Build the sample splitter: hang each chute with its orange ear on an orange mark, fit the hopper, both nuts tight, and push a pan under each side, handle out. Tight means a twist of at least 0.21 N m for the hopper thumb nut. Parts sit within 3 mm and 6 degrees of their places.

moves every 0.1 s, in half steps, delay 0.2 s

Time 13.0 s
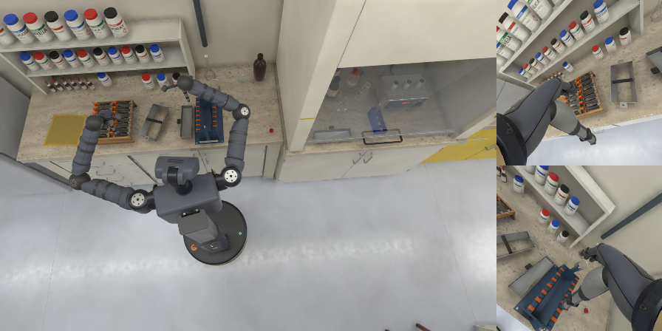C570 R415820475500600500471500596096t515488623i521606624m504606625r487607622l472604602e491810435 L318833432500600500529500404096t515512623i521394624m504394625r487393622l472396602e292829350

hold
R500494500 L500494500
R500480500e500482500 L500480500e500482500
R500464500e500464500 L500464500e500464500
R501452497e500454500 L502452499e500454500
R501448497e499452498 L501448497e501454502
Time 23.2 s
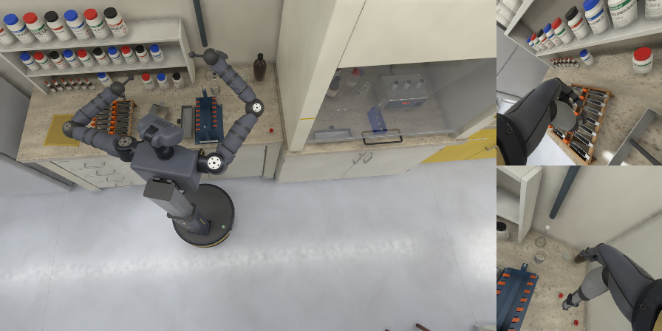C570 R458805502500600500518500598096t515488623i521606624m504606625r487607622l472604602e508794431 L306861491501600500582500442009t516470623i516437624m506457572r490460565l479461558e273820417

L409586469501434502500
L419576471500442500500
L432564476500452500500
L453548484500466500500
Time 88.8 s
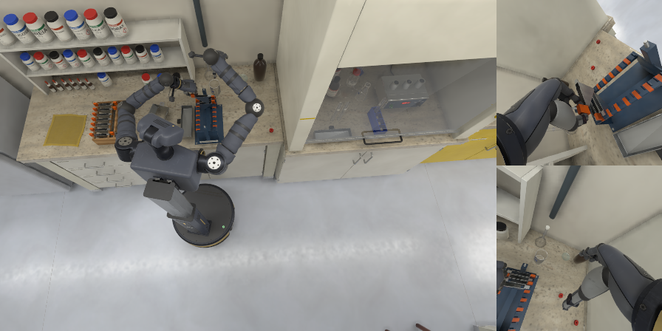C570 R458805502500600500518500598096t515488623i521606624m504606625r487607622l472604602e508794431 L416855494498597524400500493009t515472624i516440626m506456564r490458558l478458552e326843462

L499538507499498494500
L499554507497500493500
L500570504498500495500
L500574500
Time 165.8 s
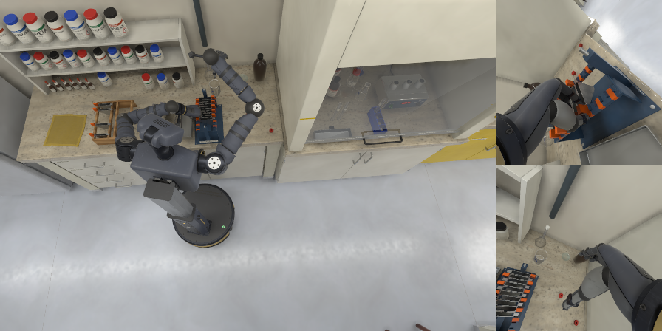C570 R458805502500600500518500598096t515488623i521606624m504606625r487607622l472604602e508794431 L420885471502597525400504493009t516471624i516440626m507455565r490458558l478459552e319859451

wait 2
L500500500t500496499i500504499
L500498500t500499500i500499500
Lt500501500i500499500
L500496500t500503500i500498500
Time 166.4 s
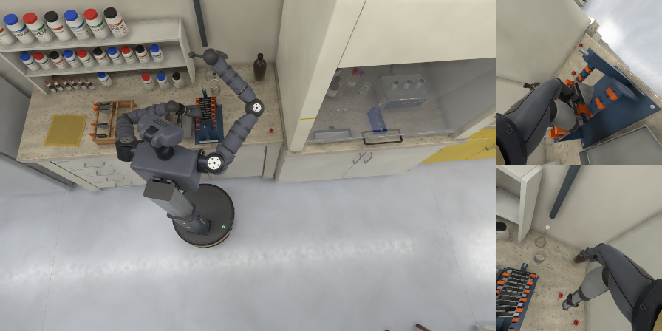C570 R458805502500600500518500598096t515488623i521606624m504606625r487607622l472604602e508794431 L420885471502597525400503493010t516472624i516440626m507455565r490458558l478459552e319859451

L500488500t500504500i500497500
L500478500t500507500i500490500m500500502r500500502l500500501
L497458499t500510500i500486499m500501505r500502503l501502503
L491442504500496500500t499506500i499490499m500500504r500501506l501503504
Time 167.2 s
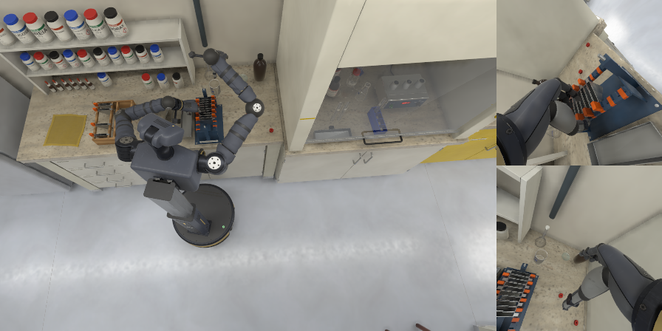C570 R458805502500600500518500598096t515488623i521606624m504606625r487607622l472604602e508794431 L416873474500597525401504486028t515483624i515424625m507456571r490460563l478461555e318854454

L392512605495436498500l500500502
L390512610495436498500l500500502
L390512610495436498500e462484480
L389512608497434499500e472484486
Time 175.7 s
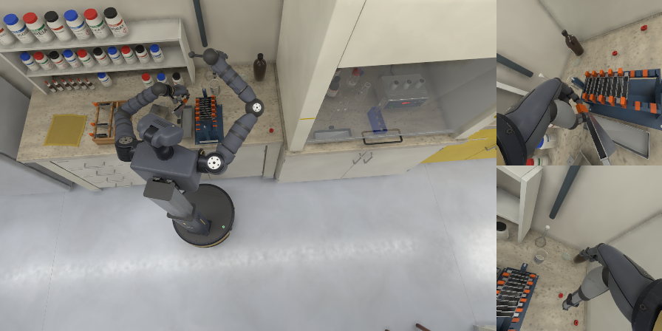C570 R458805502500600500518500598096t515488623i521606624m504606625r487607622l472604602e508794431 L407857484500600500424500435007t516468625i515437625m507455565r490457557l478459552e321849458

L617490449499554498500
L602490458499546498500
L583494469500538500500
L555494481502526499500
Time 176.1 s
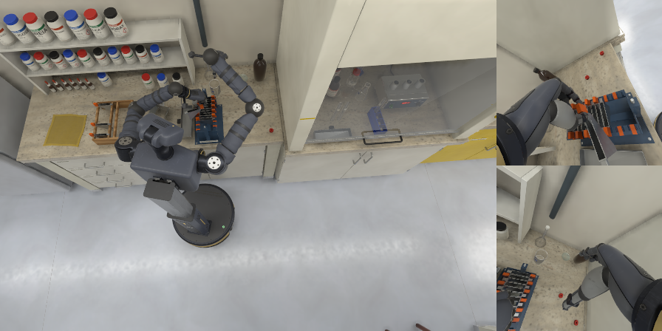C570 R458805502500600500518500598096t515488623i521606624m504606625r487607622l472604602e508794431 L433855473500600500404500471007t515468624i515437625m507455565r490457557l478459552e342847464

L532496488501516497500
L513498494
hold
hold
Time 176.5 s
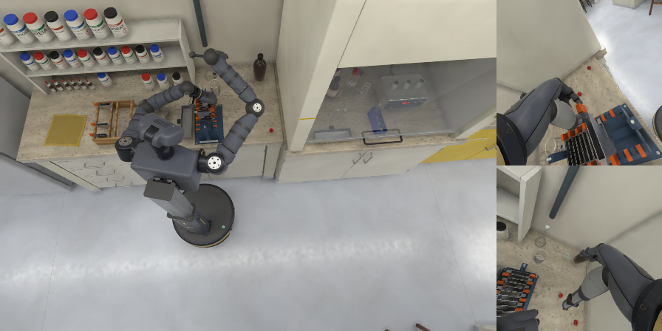C570 R458805502500600500518500598096t515488623i521606624m504606625r487607622l472604602e508794431 L447854468500600500400500492007t515468624i515437625m507455565r490457557l478459552e354845465

hold
hold
hold
hold
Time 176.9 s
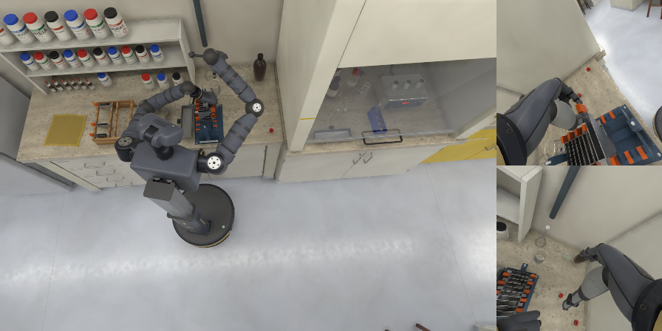C570 R458805502500600500518500598096t515488623i521606624m504606625r487607622l472604602e508794431 L447854468500600500400500492007t515468624i515437625m507455565r490457557l478459552e354845465

hold
hold
L500508500
L499520498501500502500
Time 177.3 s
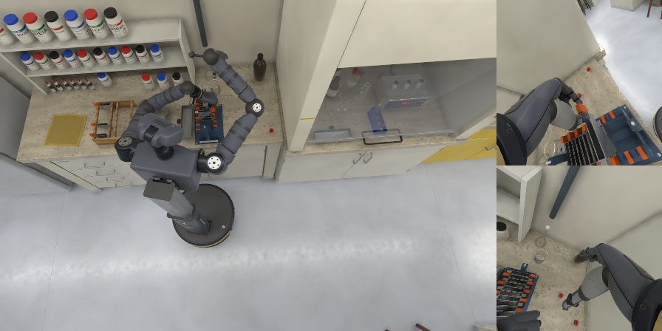C570 R458805502500600500518500598096t515488623i521606624m504606625r487607622l472604602e508794431 L447854468500600500400500492007t515468624i515437625m507455565r490457557l478459552e354845465

L498540496502502504500
L497558497
L497572497501500502500
L497576499
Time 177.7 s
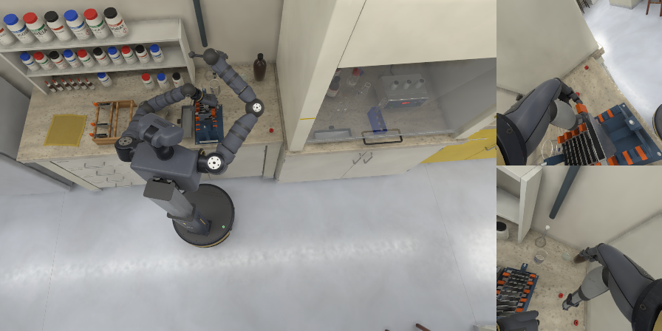C570 R458805502500600500518500598096t515488623i521606624m504606625r487607622l472604602e508794431 L447858467499600500400499493007t515468624i515437625m507455565r490457557l478459552e353847464

L497572499
L498564501
L497548503
L494534505
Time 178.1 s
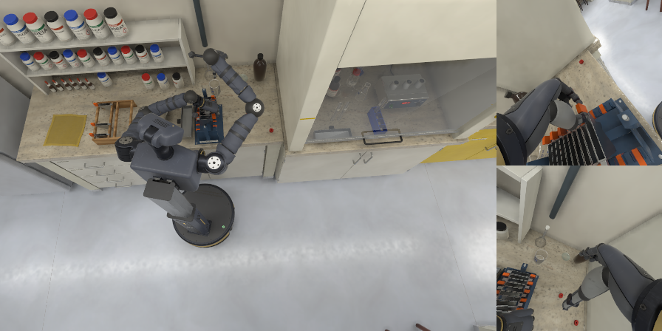C570 R458805502500600500518500598096t515488623i521606624m504606625r487607622l472604602e508794431 L446875467498600501400499493007t515468624i515437625m507455565r490457557l478459552e350855461

L493524503
L494520501
L496514500
L498510501
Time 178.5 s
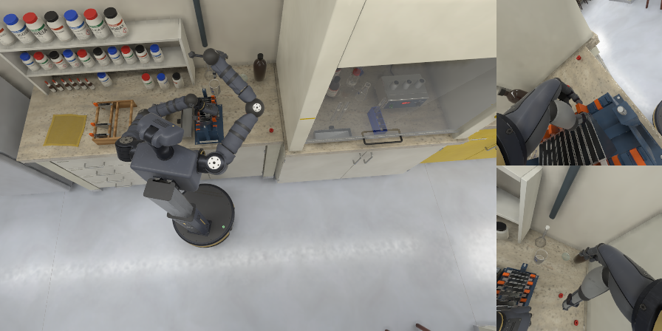C570 R458805502500600500518500598096t515488623i521606624m504606625r487607622l472604602e508794431 L445883468499600501400499493007t515468624i515437625m507455565r490457557l478459552e348860458

L500506500
Lt499493498i501508498
hold
hold
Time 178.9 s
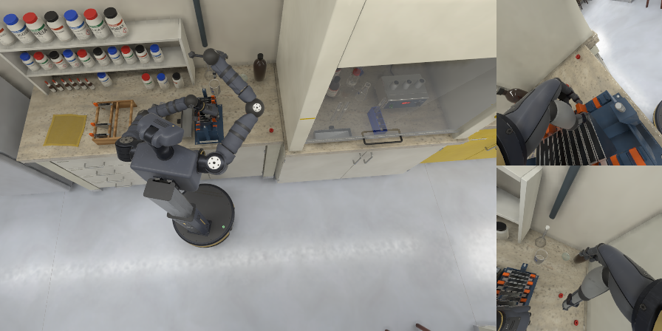C570 R458805502500600500518500598096t515488623i521606624m504606625r487607622l472604602e508794431 L445885468499600501400499493007t515468624i515437625m507455565r490457557l478459552e347861457

hold
Lt500496499i500504499
L500496500t501500500i500500501
L499488498t500501500i500498500
L499476498t500503500i500497500
L497454499t500504500i500497499
L489436501t500508500i500493500m500500502r500500502l500500502
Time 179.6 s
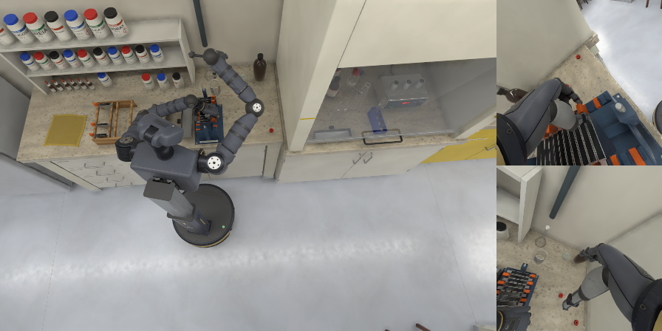C570 R458805502500600500518500598096t515488623i521606624m504606625r487607622l472604602e508794431 L445884468498600501400499493009t515470624i515435626m507455565r490457557l478459552e347860458

L462446504503500501500t500510500i500491500m499499504r500502504l500500503
L433470508m499501507r500500504l501502505
L402492512502500499500m500501506r500502505l501502504
L378504516504500500500m500501505r500501505l500500502
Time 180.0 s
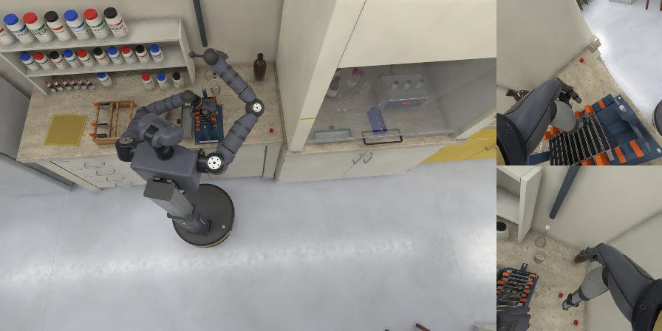C570 R458805502500600500518500598096t515488623i521606624m504606625r487607622l472604602e508794431 L443874468499600501400499493018t515476624i515430625m507455566r490458558l478459553e345856460

L368510519504500500500l500500502
L368512519504500500500
L370512518
L370512518503500501500
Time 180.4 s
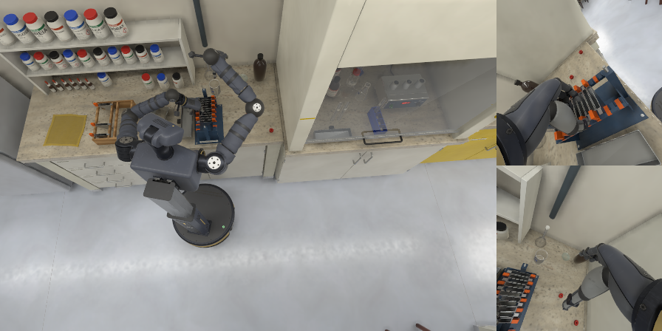C570 R458805502500600500518500598096t515488623i521606624m504606625r487607622l472604602e508794431 L418873472499600505400499492026t515482624i515424625m506456574r490460565l478460558e323856455

L370510518504500500500
L370510518505502502500
L368512514
L367512512503500501500
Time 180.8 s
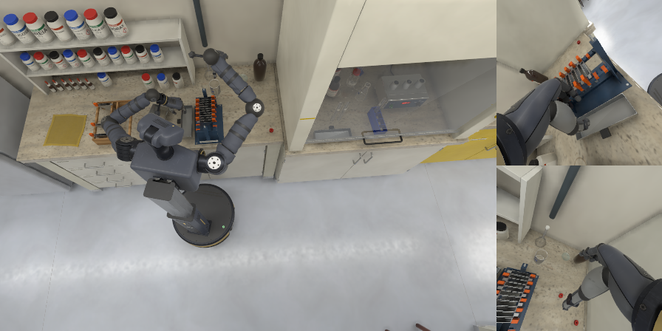C570 R458805502500600500518500598096t515488623i521606624m504606625r487607622l472604602e508794431 L390875475499600508400500492026t515482624i515424625m506456574r490460566l478460559e298852441

L368512510504498500500
L369510507504500500500
L368510505504500500500
L369512503505500502500
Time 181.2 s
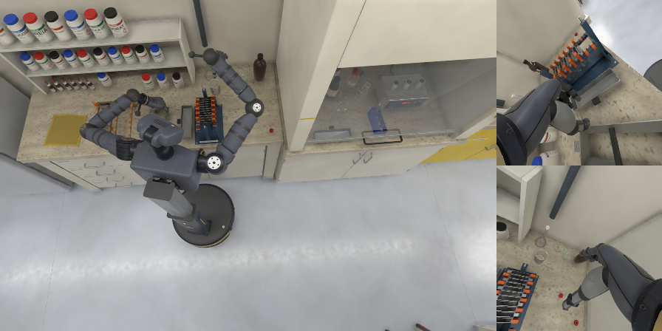C570 R458805502500600500518500598096t515488623i521606624m504606625r487607622l472604602e508794431 L361878478499599511400500492026t515482624i515424625m506456574r490460566l478460559e279840423

L369512498
L369510496503500501500e486400449
L367510493504500500500
L368510490506500499500
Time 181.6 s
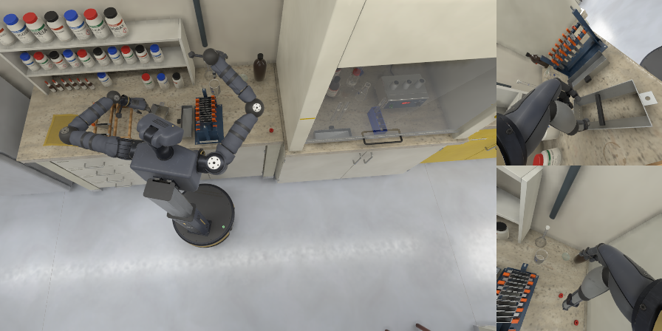C570 R458805502500600500518500598096t515488623i521606624m504606625r487607622l472604602e508794431 L333880478498599514400499492026t515482624i515424625m506456574r490460566l478460559e270818407

L369512487504502500500
L368512486504502500500
L367512484503500503500
L369512483503500503500
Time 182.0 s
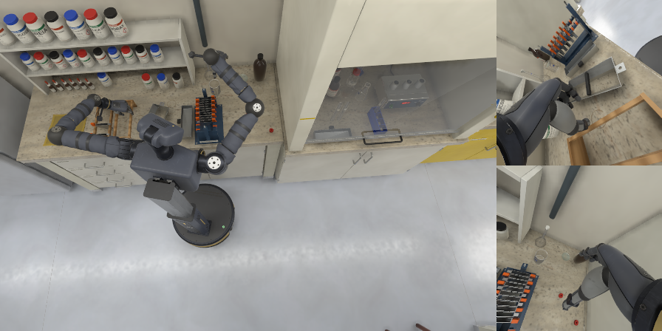C570 R458805502500600500518500598096t515488623i521606624m504606625r487607622l472604602e508794431 L305882477499598518400500492026t515482624i515424625m506456574r490460566l478460559e269804399

L369512483504500500500
L371512482504500500500
L374512485
L381510486503502503500
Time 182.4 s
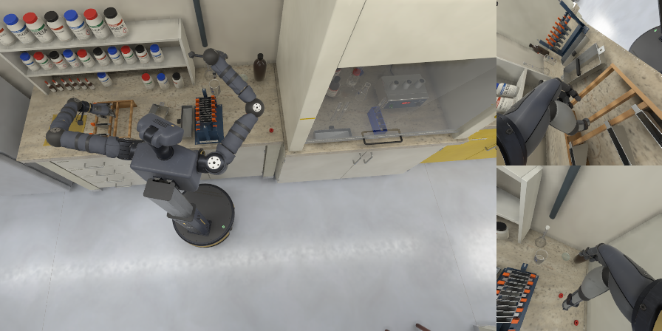C570 R458805502500600500518500598096t515488623i521606624m504606625r487607622l472604602e508794431 L280884473498598520400500492026t515482624i515424625m506456574r490460566l478460559e269803397

L403510489
L427508494503500501500
L457512498
L482514499
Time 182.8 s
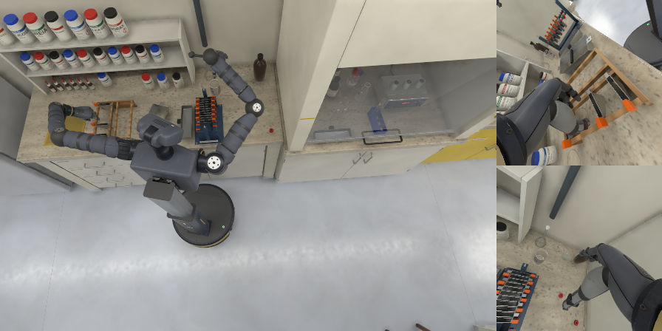C570 R458805502500600500518500598096t515488623i521606624m504606625r487607622l472604602e508794431 L254886470498597524400500493026t515482624i515424625m506456574r490460566l478460559e269811401

L497510499
L500504500
hold
L500500500
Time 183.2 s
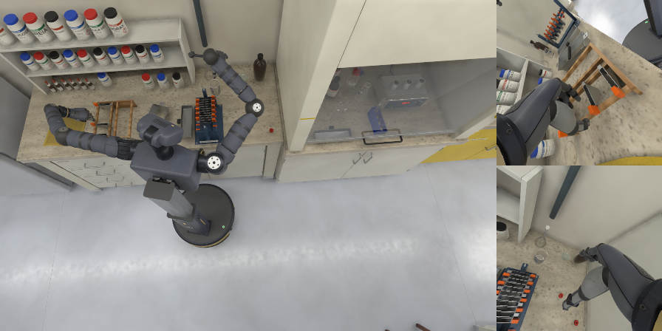C570 R458805502500600500518500598096t515488623i521606624m504606625r487607622l472604602e508794431 L246889470499597525400500492026t515482624i515424625m506456574r490460566l478460559e269816404

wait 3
L502508499t500495500i500505500
L502520499
L500532500t500495500i500505500
L500538500t500496500i500505500
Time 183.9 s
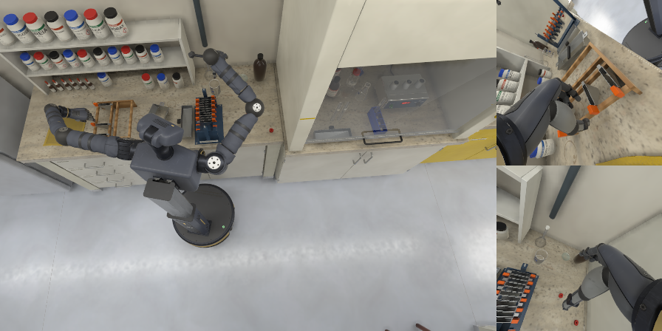C570 R458805502500600500518500598096t515488623i521606624m504606625r487607622l472604602e508794431 L246890469498597524400500492025t515481624i515425625m506456574r490460566l478460559e269816404

L499536498t500497500i500505500
L501526497t500496500i500505500
L502514499t500496500i500505500
Lt500496500i500505500
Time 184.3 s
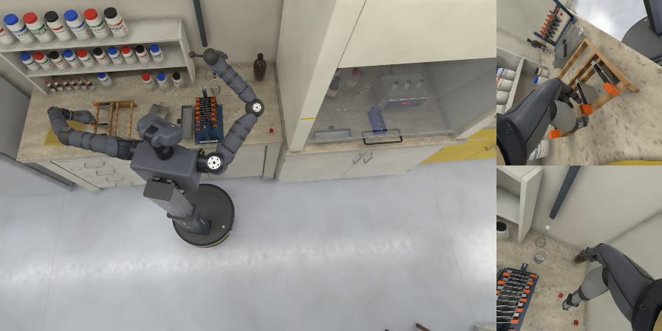C570 R458805502500600500518500598096t515488623i521606624m504606625r487607622l472604602e508794431 L246897469498597524400500492016t515475624i515432626m506456574r490460566l478460559e270820406

Lt500496500i500506500
L500498500t500496500i500506500
Lt500498499i500504499
Lt501493498i501507497m500500498r500500498l501500498
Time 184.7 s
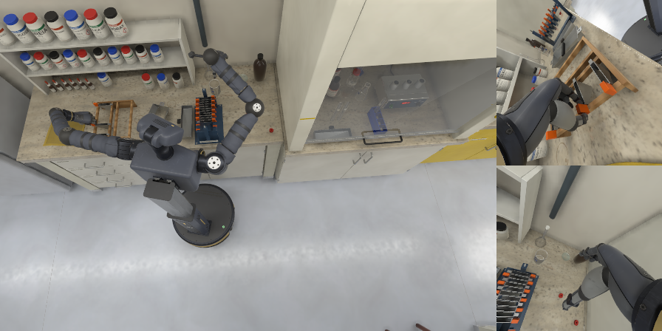C570 R458805502500600500518500598096t515488623i521606624m504606625r487607622l472604602e508794431 L246899469498597524400500492009t515471624i515437626m506456574r490460566l478460559e270821407

Lm500500497r500500497
Lt501491498i501508498m500500497r500500497l501500497
Lm500500497r500500497
Lm500500497r500500497l500500498
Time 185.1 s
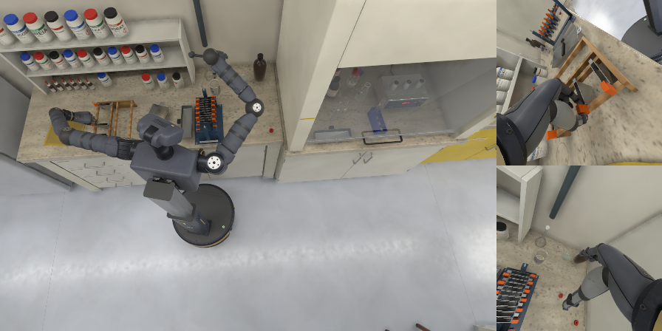C570 R458805502500600500518500598096t515488623i521606624m504606625r487607622l472604602e508794431 L246899469498597524400500492008t515471624i515439625m506456572r490460564l479460557e270821407

L500498500m500500497r500500497l500500498
L500488500
L502476499m500500497r500499498l500499498
L499454498
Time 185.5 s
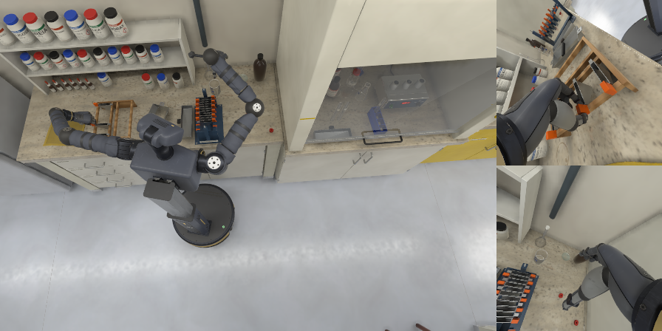C570 R458805502500600500518500598096t515488623i521606624m504606625r487607622l472604602e508794431 L246899469498597524400500492008t515471624i515439626m506456569r490460561l479460555e270821407

L499434498
L502422499m500500498r500499499l500499499
L504418500
L509418500
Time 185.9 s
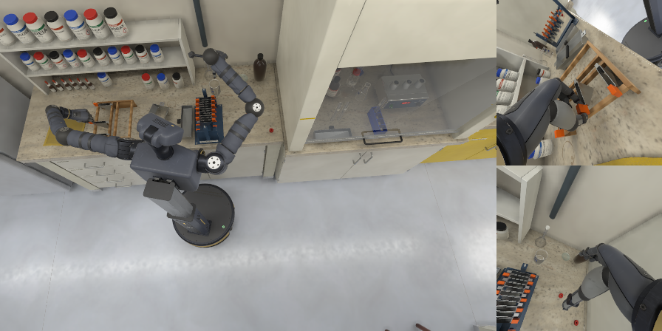C570 R458805502500600500518500598096t515488623i521606624m504606625r487607622l472604602e508794431 L246892469498597524400500492008t515470624i515439626m506456566r490459559l478459553e269816404

L520422504
L550442512
L582464522
L611480531
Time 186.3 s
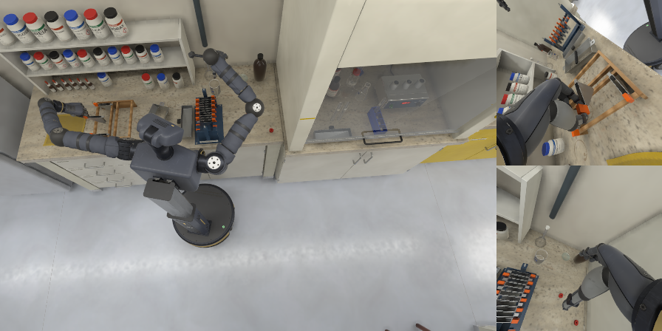C570 R458805502500600500518500598096t515488623i521606624m504606625r487607622l472604602e508794431 L247875469498597524400500492008t515470624i515439626m507456564r490458558l478458552e269808399

L626486539
L632488543e503488501
L631488546
L629490542
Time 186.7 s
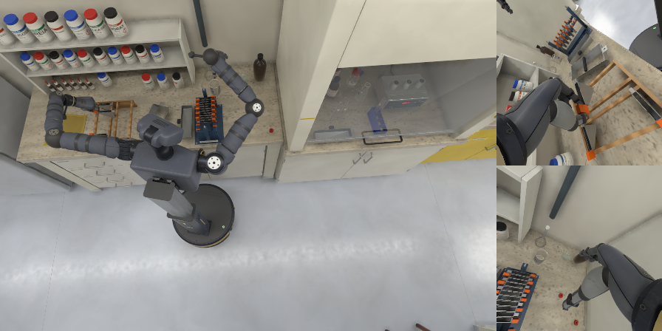C570 R458805502500600500518500598096t515488623i521606624m504606625r487607622l472604602e508794431 L269867476498597524400499492008t515470624i515439626m507456564r490458558l478458552e269802395

L630490539
L630490535
L631488528
L630488520
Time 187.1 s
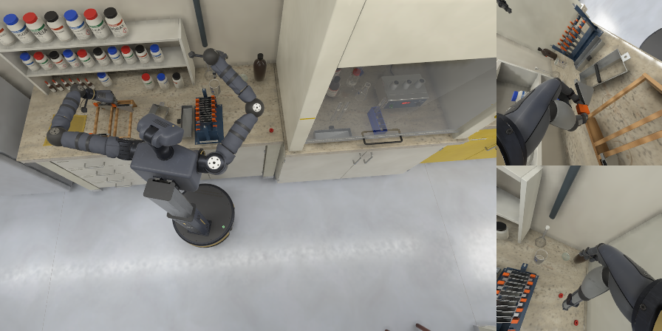C570 R458805502500600500518500598096t515488623i521606624m504606625r487607622l472604602e508794431 L297865485498597524400499492008t515470624i515439626m507456564r490458558l478458552e269804398

L628488512
L629488503
L627488495
L627488484
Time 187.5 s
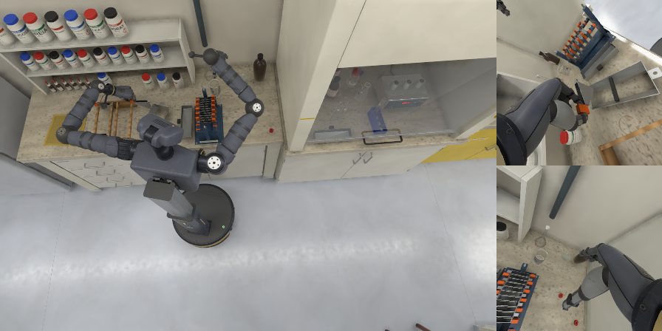C570 R458805502500600500518500598096t515488623i521606624m504606625r487607622l472604602e508794431 L325863490498597524400499493008t515470624i515439626m507456564r490458558l478458552e270819408

L628488477
L628488468
L627488460
L625488452
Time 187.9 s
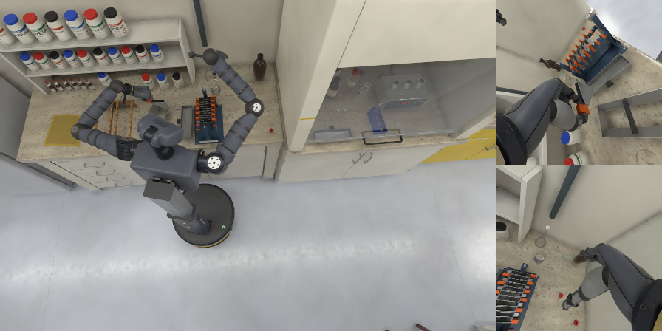C570 R458805502500600500518500598096t515488623i521606624m504606625r487607622l472604602e508794431 L352861487498597524400500492008t515470624i515439626m507456564r490458558l478458552e277834422

L625488447
L625488443
L625488441
L623490442
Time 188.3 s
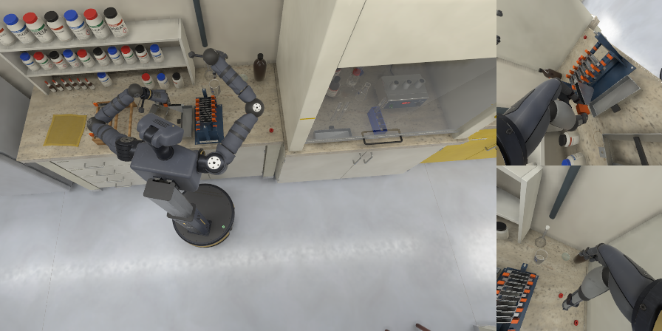C570 R458805502500600500518500598096t515488623i521606624m504606625r487607622l472604602e508794431 L379858478498597525400500492008t515470624i515439626m507456564r490458558l478458552e290844438

L618490446
L601490456
L581490465
L554494480
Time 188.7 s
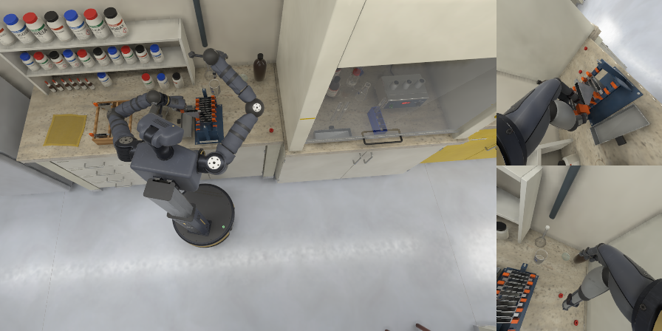C570 R458805502500600500518500598096t515488623i521606624m504606625r487607622l472604602e508794431 L405856466498597525400500492008t515470624i515439626m507456564r490458558l478458552e313848455

L533496489
L514498496
hold
hold
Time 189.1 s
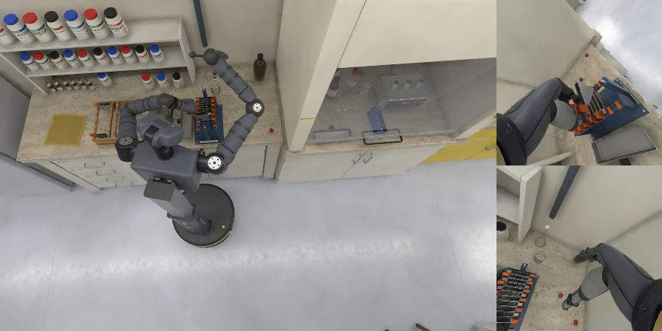C570 R458805502500600500518500598096t515488623i521606624m504606625r487607622l472604602e508794431 L418855461498597524400500492008t515470624i515439626m507456564r490458558l478458552e328847461

hold
hold
hold
hold
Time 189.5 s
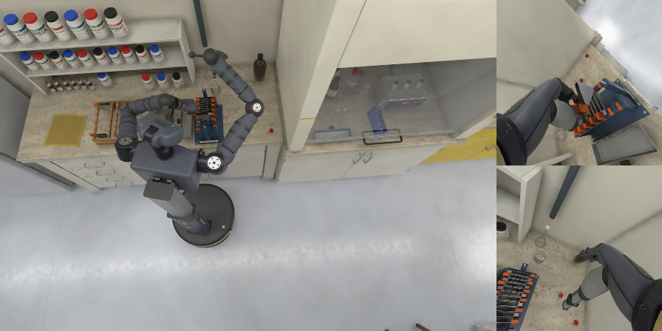C570 R458805502500600500518500598096t515488623i521606624m504606625r487607622l472604602e508794431 L419854461498597524400500492008t515470624i515439626m507456564r490458558l478458552e328847461

hold
hold
L499510498
L499522498499500498500
L499540498499500494500
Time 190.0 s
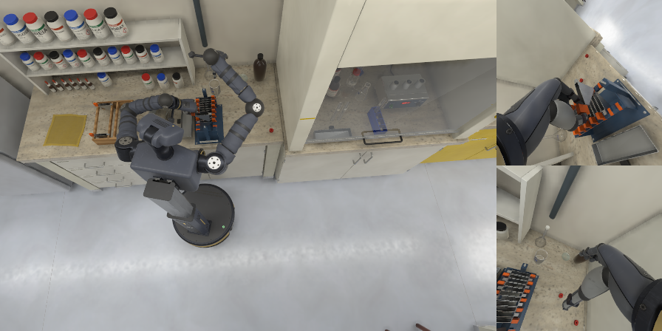C570 R458805502500600500518500598096t515488623i521606624m504606625r487607622l472604602e508794431 L419854461498597524400500492008t515470624i515439626m507456564r490458558l478458552e328847461

L499556498500500491500
L499570498
L497574499
L500570500
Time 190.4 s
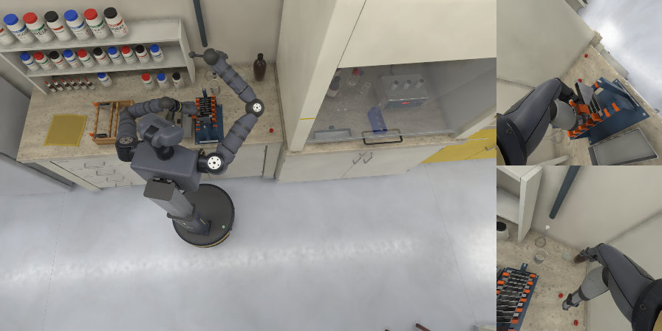C570 R458805502500600500518500598096t515488623i521606624m504606625r487607622l472604602e508794431 L419863461502597524400504492008t515470624i515439626m507456564r490458558l478458552e324853457

L501562502
L503548503
L504534505
L507524506t500493498r500499499
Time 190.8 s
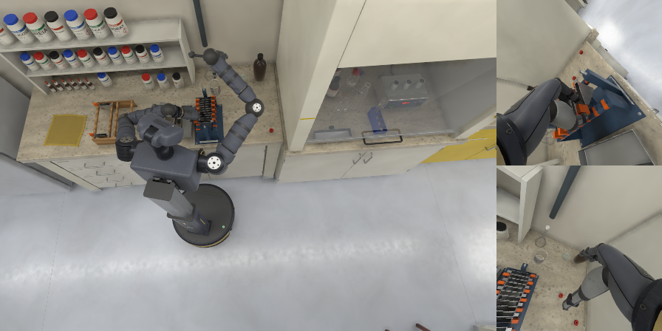C570 R458805502500600500518500598096t515488623i521606624m504606625r487607622l472604602e508794431 L419877461502597524400504492008t515470624i515439626m507456564r490458558l478458552e320861451

L505518502
L504514500
L502510499
L500506500
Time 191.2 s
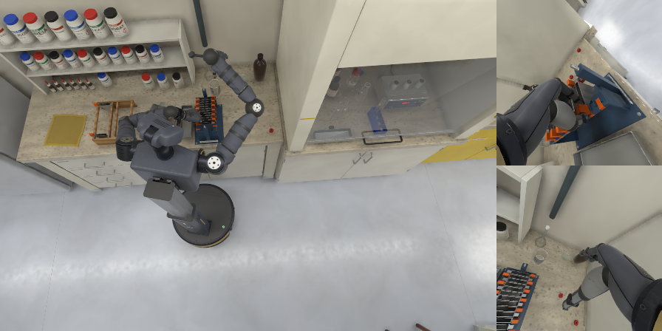C570 R458805502500600500518500598096t515488623i521606624m504606625r487607622l472604602e508794431 L420883462502597524400504492008t515470624i515439626m507456564r490458558l478458552e320863449

hold
hold
hold
hold
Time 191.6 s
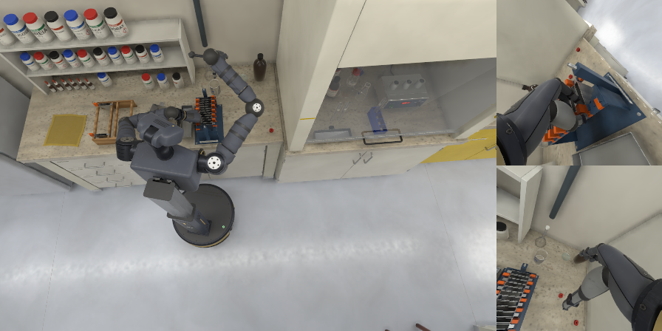C570 R458805502500600500518500598096t515488623i521606624m504606625r487607622l472604602e508794431 L420885462502597524400504492008t515470624i515439626m507456564r490457557l478458552e320864448

Lt501496500i501504499
L499498498t500499500i500500501
Lt500501500i500498500
L500496500t500503499i500498499
L500490500t500504500i499497499
L500478500t500508500i499491500m500500502r500500502l500500502
L498456501t501510500i500488500r500502504l500502504
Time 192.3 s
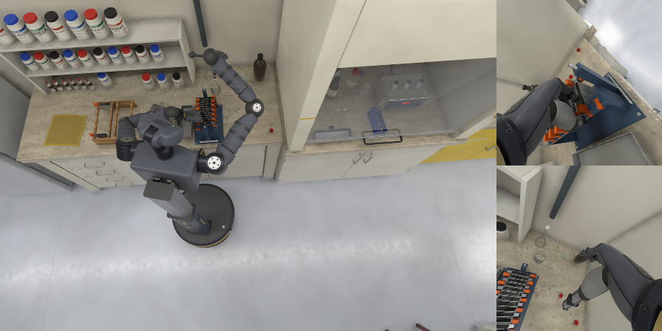C570 R458805502500600500518500598096t515488623i521606624m504606625r487607622l472604602e508794431 L420884462502597524400504492012t514473624i515436626m507456564r490457557l478458552e320864448

L492438506500496500500t500507500m500501507r500501504l500501503
L470448525497482499500t500503500m500500506r499499504l501502504
L446470551497468499500m500500506r499500503
L424492583496454500500r500500502l501501503
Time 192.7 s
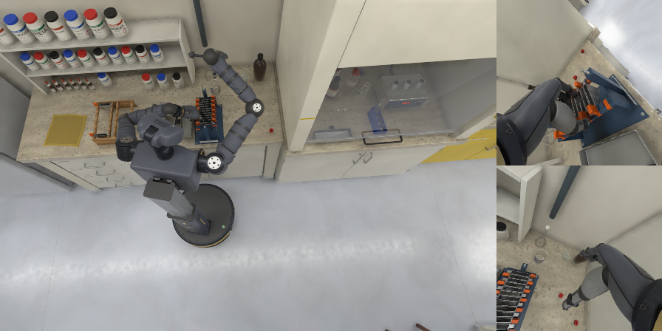C570 R458805502500600500518500598096t515488623i521606624m504606625r487607622l472604602e508794431 L419874463502597524401505490026t515482624i515425626m507457569r490459561l478460555e321860451

L409506608496442500500m500500502r500500501
L401512625496436500500r500500501
L402512631496436500500r500501501l500500501
L402512633495436498500
